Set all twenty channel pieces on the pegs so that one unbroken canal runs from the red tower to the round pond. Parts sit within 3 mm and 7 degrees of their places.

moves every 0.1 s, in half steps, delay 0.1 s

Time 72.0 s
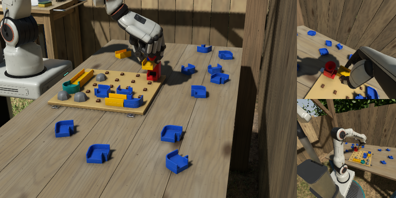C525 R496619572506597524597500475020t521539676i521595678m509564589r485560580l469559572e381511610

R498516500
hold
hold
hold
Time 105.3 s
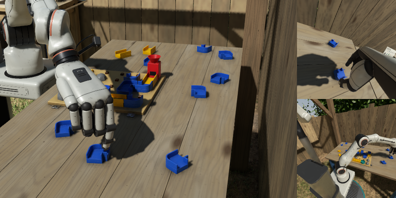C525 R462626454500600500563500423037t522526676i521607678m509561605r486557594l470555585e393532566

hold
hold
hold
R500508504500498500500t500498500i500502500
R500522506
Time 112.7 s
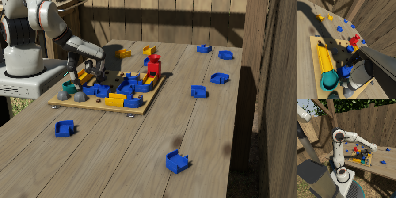C525 R443632555500600500588500547031t521530677i521600678m509564589r486560580l469559572e373510609

R500494500t500497500i500503500
R500478500t500494500i500507500m500498506r500499502l500500503
R508462500t500496500i500506500m500497510r500497509l500498505
R546458500496498500500t500498500i500503500m500498511l501497508
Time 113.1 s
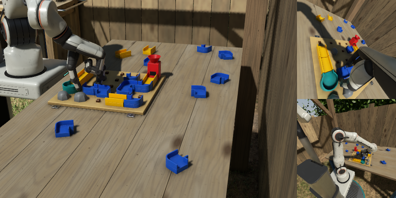C525 R443629555500600500588500547038t521525677i521607678m509562593r486560582l469559574e371510611

R590460501494494498500m500500509r500499504l501498506
R616470502494492496500r500500503l500500504
R622480502492492494500m500501503r500500503l500500502
R626488502492492494500m500500502l500500503
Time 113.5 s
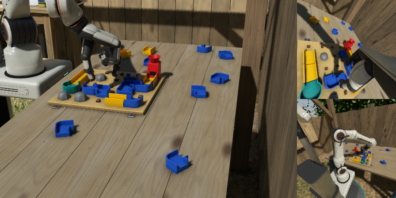C525 R463621555501600496586501551039t521524677i521608678m509562604r486557590l469556581e378511606

R626492502492492492500r500500503
R626494500493492490500r500500503l501500502
R622496500491494490500l501499501
R624498500491494490500
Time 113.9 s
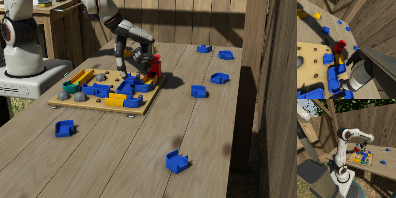C525 R487620555504600491583501555039t521524677i521608678m509561605r486557593l469556584e388514600

R624500502493492490500
R624502502493492490500
R624504502493492490500
R620508500493494490500
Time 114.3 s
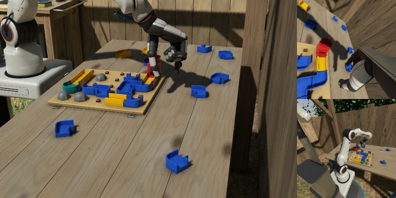C525 R515620554509599486580501560039t521524677i521608678m509561605r486557594l470555585e404522594

R610516500493494490500
R570524500494496492500
R534530500496498494500
R508518498
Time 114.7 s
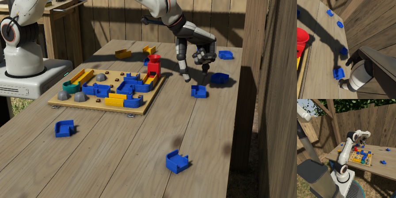C525 R538625554513597482577501563039t521524677i521608678m509561605r486557594l470555585e420534589

hold
hold
R498500500
hold
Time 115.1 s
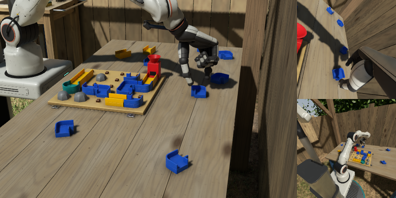C525 R539626554515597481577500563039t521524677i521608678m509561605r486557594l470555585e420534589

R498500500
hold
hold
R496510500i500501500
R496522498
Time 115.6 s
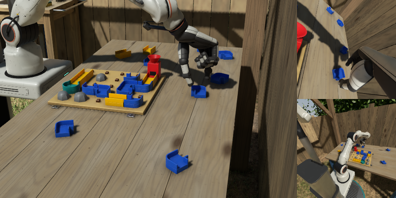C525 R539627554515597481577500563039t521524677i521608678m509561605r486557594l470555585e420534589

R498530498
R498530498
R498522500
R498514500
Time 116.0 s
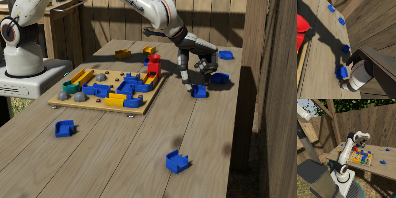C525 R539633553515597481577500563040t521524677i521609678m509561605r486557594l470555585e421535588

hold
hold
hold
hold
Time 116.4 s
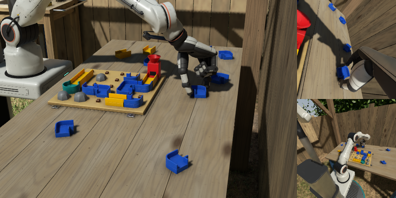C525 R539635553515597481577500563040t521524677i521609678m509561605r486557594l470555585e422536588

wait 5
Rt500506500i500495500
R498500502
Rt500505500i500495500
R498500500t500504500i500495500
R498500500t500504500i500495500
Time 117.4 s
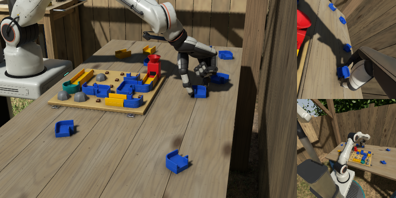C525 R539635553515597481577500563030t521531677i521603678m509561605r486557594l470555585e422536588

R498498500t500499500i500499500
R498480500t501504499i501495499m500500499r500500499l500500499
R492458500t501509498i501491498m500500496r500500496l501501497
R466432492500504500500t501513498i501488498m500499495l501501496
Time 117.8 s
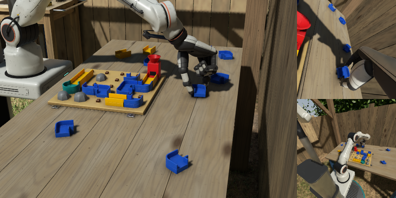C525 R538631553515597481577500563028t522532676i522601678m509562604r486557592l470555583e420534589

R435424485500508500500m500500495r500500496l501501496
R401436477500508500500t500512498i501488498m500500495r500500496l501501496
R377462474500508500500m500500496r500500496
R369482469500510502500m500500496r499501496l500501497
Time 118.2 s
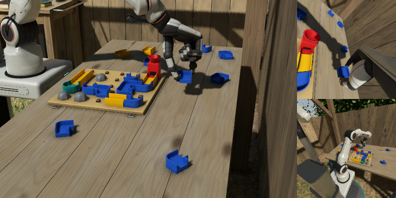C525 R522619550515597480580500559027t521533676i521601678m509561597r486557587l471557579e409525592

R369492469502510504500t501512498m500500496r499501496l500500497
R371502469502510504500m500500496r500501496l500501497
R381510472500510504500m500501496r500501496l500501497
R419522482500506504500
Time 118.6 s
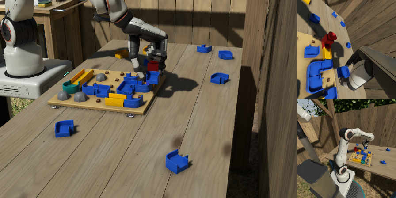C525 R494618543514597479585499553027t521533676i521601678m509561592r486558582l470558575e391515598

R462530492m500502498r499502498l500501498
R488524497500502504500
hold
hold
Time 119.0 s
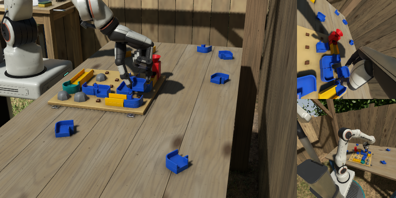C525 R486623541513597479586500551028t521533676i521601678m509564590r486560580l469559572e387514599

hold
hold
Rr500501499
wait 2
R498506502500498500500
R498516502500496500500
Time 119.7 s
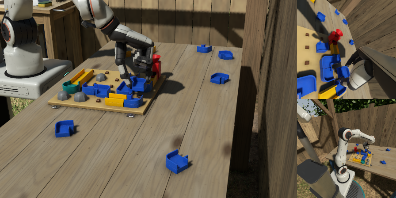C525 R487623542512597479586500551028t521533676i521601678m509564589r486561579l469559572e387514599

R496526500
R496528498500498500500
R496526500
R496522500
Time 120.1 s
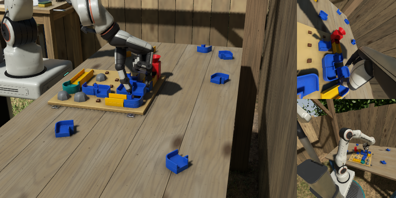C525 R486628541512597479585500553028t521533676i521601678m509564589r486561579l469559572e388515597

R498516500
R498512500
R498506502
hold
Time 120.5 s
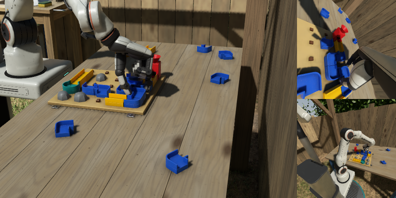C525 R486632541513597479585500553028t521533676i521601678m509564589r486561579l469559572e390516596

hold
Rt501509498i502491498
Rt500503500i500497500
Rt500499500i500501500
Rt500499500i500501500
Rt500498500i500502500
Rt500498500i500502500
Rt500497500i500503500
Ri500502500m500500501r500500501l500500501
Rm500499506r500500504l501498505
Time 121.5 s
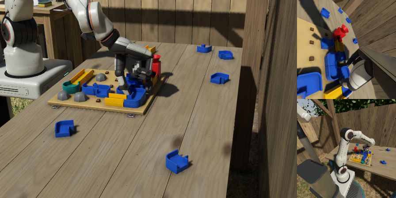C525 R486632541512597479585500553034t521529676i521605678m509564590r486561579l469559572e390516596

Rt501498500
R498496500m500499504r500499502
R498480500t501498500r500499501
R504464506t500497500r500499501
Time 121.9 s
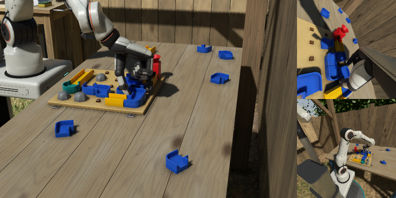C525 R486632541512597479585500553034t521529676i521606678m509562596r486560584l469557577e389515596

R528458537498498498500t500499500m500500501r500499502
R554464573496494498500m500500504r500499503l500500502
R569472592496492498500m500500507
R573480596496492496500m499500507r500500503l500500502
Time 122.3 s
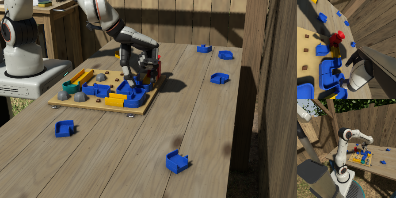C525 R492624549514597478584500555036t522527676i521606678m509562597r486559586l469557578e388514601

R577486598496492496500r500500503l500500502
R577488600496492494500m500500502r500500503l500500502
R577490600496492494500m500500502r500500503l500500502
R575492598496492494500r500500503l501500502
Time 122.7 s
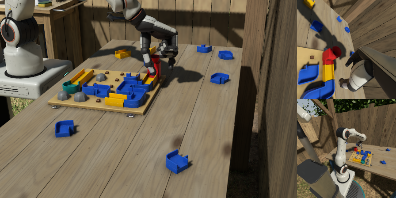C525 R509621570516596476581501559036t522527676i521606678m509562604r486558590l469557581e392514606

R577494600496490494500l501500502
R575494598498490494500r500499502l501499502
R577494600498492494500
R577496598496492492500
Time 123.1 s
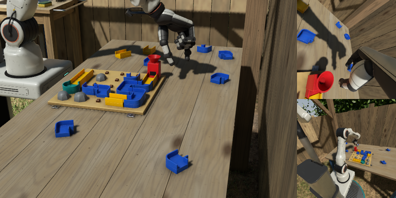C525 R526620591520594474577501564036t522527676i521606678m509562605r486558593l470557583e400516609

R575498598496492492500l500499501
R575498600498492494500
R575498598498492494500
R577498598496490492500
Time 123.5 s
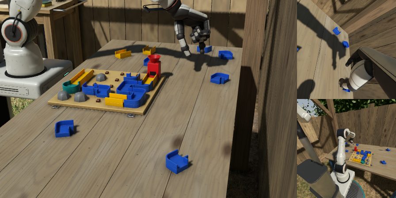C525 R546620615524593472573501569036t522527676i521606678m509562605r486557594l469555585e414523616

R575500596496490492500
R575500596498492492500
R575502596498492492500
R575504596498492492500
